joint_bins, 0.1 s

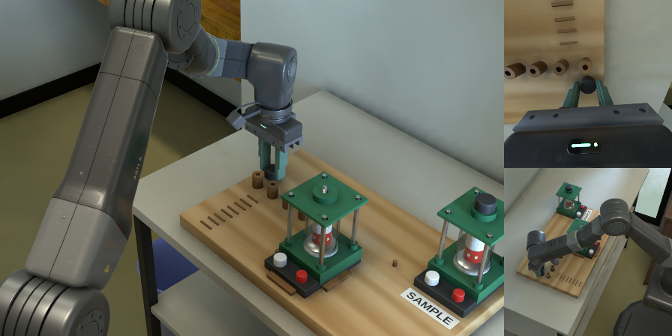R joints -27 56 63 0 61 26, 646 220 53, 0 -1 -100, -2 100 -1, 31. Torso joints 456. Base. Camera -182 -663 946, 53 60 -59, 75 -66 0

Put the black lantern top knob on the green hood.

129 122 131 129 129 107 49 128 128 128 128
